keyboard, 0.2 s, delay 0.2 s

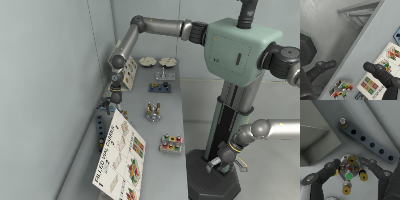R -229 798 884, -18 95 -26, -81 0 58, 41, tips 0 -30 144, 23 103 129, 0 29 146, -23 103 129. L 277 824 529, -45 88 -13, -79 -46 -41, 54, tips 0 37 133, 23 -102 129, 0 -35 134, -23 -103 129. Base. Camera 1808, -1 62 79, 100 1 0

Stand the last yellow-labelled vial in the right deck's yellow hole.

R> a16 f19 s41 q1 x1
